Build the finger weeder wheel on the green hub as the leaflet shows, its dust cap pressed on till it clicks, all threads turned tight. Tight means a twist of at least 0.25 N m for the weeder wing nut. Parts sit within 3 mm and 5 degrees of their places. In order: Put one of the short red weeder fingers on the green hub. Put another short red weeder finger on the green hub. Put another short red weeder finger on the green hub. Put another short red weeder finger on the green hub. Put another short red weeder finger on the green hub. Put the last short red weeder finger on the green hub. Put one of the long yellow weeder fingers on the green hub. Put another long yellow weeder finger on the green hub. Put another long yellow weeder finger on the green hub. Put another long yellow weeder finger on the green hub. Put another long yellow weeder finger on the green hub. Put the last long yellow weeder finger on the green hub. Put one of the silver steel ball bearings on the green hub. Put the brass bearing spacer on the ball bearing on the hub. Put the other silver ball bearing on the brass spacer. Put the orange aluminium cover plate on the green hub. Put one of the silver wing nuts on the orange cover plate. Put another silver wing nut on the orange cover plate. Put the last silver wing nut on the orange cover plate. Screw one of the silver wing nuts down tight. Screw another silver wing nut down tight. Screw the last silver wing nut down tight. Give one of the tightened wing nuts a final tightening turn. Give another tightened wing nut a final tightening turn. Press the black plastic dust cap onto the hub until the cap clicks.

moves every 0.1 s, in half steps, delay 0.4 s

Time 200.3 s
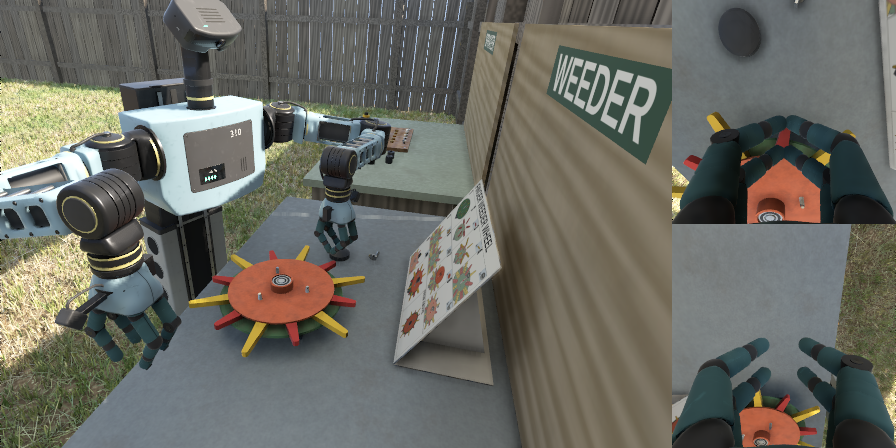C527 R432609355501600498403501526029t519477631i519523631m481523631r481477631e361571381 L505633469500600499578500437004t519512629i519492628m481491628r481509628e526580543

L577534585501528498500
L562530571500524500500
L542520549501516498500
L521510527
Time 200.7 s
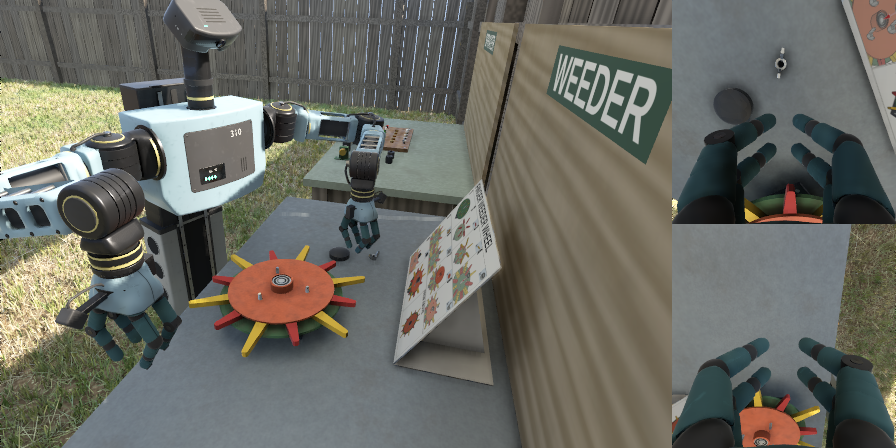C527 R432609355501600498403501526029t519477631i519523631m481523631r481477631e361571381 L521640485500600500565500424017t519517631i519484631m481484631r481516631e522580562

hold
hold
L498500499500500500500
hold
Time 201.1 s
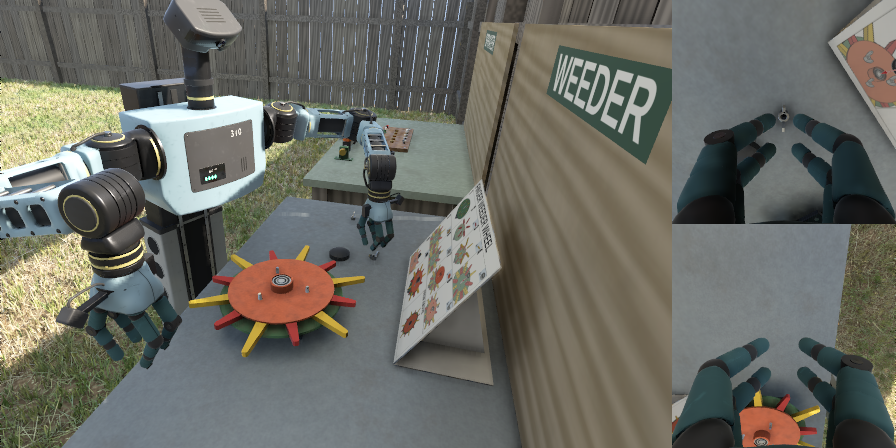C527 R432609355501600498403501526029t519477631i519523631m481523631r481477631e361571381 L530644495500600500556500417017t519517631i519484631m481483631r481517631e519579570

hold
L499514502
L499530502t500495500i500505500m500505500r500495500
L497540501
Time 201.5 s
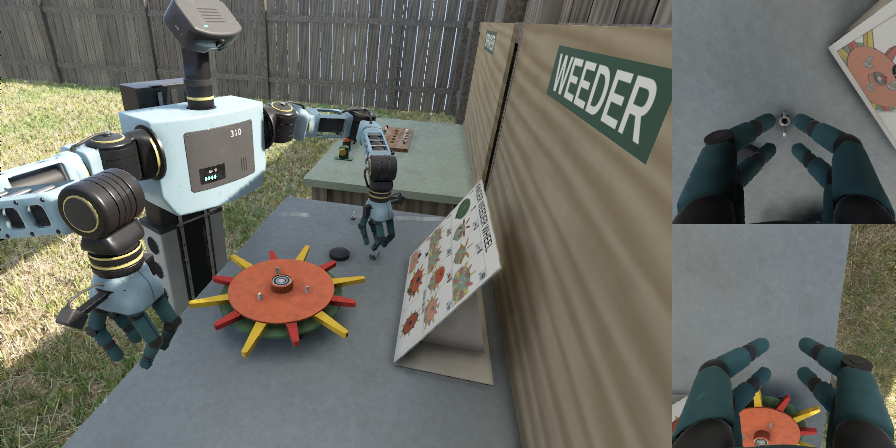C527 R432609355501600498403501526029t519477631i519523631m481523631r481477631e361571381 L530644495500600500555500417017t519517631i519484631m481483631r481517631e519579571

L497540501t500495500i500505500m500505500r500495500
L497528501t500495500i500505500m500505500r500495500
Lt500495500i500505500m500505500r500495500
Lt500495500i500505500m500505500r500495500
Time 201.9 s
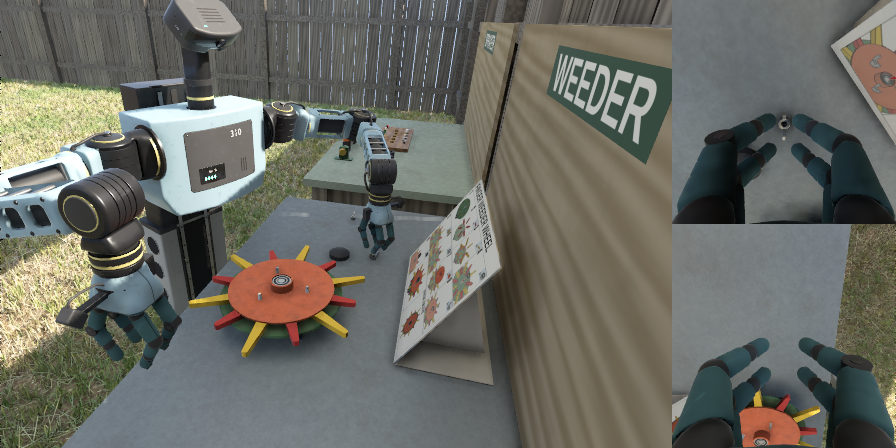C527 R432609355501600498403501526029t519477631i519523631m481523631r481477631e361571381 L530648495500600500555500417011t519514631i519486631m481486631r481514631e519581570

Lt500495500i500505500m500505500r500495500
Lt500496498i500506497m500506497r500494497
L499496502t500489494i500518491m500517491r500483491
L499478502t500482489i500528482m500527483r500473483
